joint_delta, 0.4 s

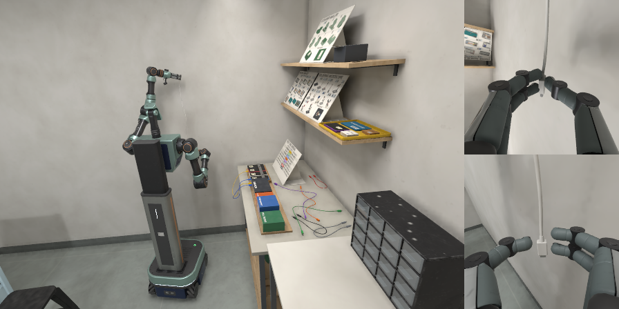R joints -1 7 123 73 -65 40, 493 -56 1048, 49 87 -10, 87 -50 -1, 23, tips 0 -21 129, 12 20 131, -12 20 131. L joints 133 -16 41 32 -96 -84, 494 -73 1718, 71 -64 -30, 67 74 0, 3, tips 0 11 145, 12 -7 147, -12 -10 146. Torso joints 701. Base. Camera -1553 -856 1800, 92 17 -35, 15 -99 -8

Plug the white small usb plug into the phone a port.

R500500500500500500501t500501500i500500500m500499500 L500500500500500500497t500488495i500510496m500510496 B500500500
